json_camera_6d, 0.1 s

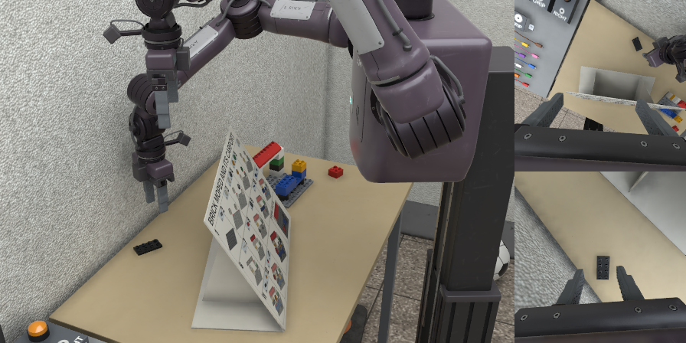R -241 74 1499, 2 88 48, 63 36 -68, 49. L -164 -117 1159, 2 88 48, 1 -48 88, 110. Base. Camera 902, -1 -87 -48
{"right": {"position": [-0.241, 0.074, 1.499], "rotation": [0.773, -0.318, 0.549, 0.634, 0.360, -0.684], "gripper": 0.049}, "left": {"position": [-0.164, -0.117, 1.159], "rotation": [-1.000, 0.011, 0.014, 0.007, -0.482, 0.876], "gripper": 0.110}, "base": [0.000, 0.000, 0.000]}

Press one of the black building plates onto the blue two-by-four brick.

{"right": {"position": [-0.257, 0.114, 1.503], "rotation": [0.810, -0.291, 0.508, 0.586, 0.385, -0.713], "gripper": 0.049}, "left": {"position": [-0.164, -0.117, 1.159], "rotation": [-1.000, 0.011, 0.014, 0.007, -0.483, 0.876], "gripper": 0.110}, "base": [0.000, 0.000, 0.000]}
